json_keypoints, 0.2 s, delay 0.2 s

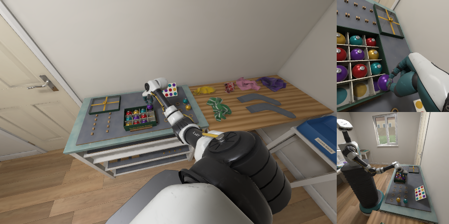R 597 -354 118, 0 0 -100, 94 34 0, 1, tips 15 35 124, 16 57 126, 7 45 63, -10 42 56, -22 42 51. Base. Head -42 49. Camera 51 -57 717, 49 -44 -75, -67 -74 0
{"arm": {"points": [597.0, -353.7, 238.3, 587.3, -357.6, 118.3, 606.9, -350.4, 118.3], "thumb": [15.0, 34.8, 124.0], "index": [16.1, 56.5, 125.6], "middle": [6.7, 45.0, 62.8], "ring": [-10.0, 42.3, 56.2], "little": [-21.8, 41.8, 51.1]}, "base": [0.0, 0.0, 0.000], "head": [-0.732, 0.851]}

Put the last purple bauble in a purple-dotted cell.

{"arm": {"points": [597.2, -353.0, 214.8, 587.9, -356.8, 94.8, 606.7, -349.9, 94.8], "thumb": [16.7, 45.7, 119.9], "index": [18.1, 44.4, 121.3], "middle": [6.7, 44.9, 62.6], "ring": [-10.1, 42.4, 55.9], "little": [-21.3, 41.4, 51.2]}, "base": [0.1, 0.0, 0.000]}
